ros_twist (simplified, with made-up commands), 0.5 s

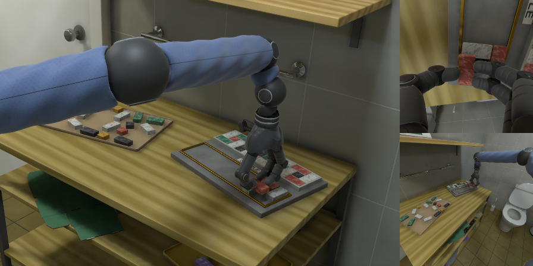R 876 -641 59, -1 1 -100, 99 -15 -1, 20, tips 0 -22 159, 15 20 160, -15 20 160. Base. Camera -149 -1284 793, 69 57 -44, 66 -75 5

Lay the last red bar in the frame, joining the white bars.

twist: {linear: {x: 0.003, y: -0.019, z: -0.012}, angular: {x: 0.00, y: -0.01, z: -0.04}}
gripper: {position: 0.005}
thumb: {thumb_x: 0.000, thumb_y: 0.000, thumb_z: 0.000}
index: {index_x: 0.000, index_y: 0.000, index_z: 0.000}
middle: {middle_x: 0.000, middle_y: 0.000, middle_z: 0.000}
cmd_vel: {linear: {x: 0.000, y: 0.000}, angular: {z: 0.000}}
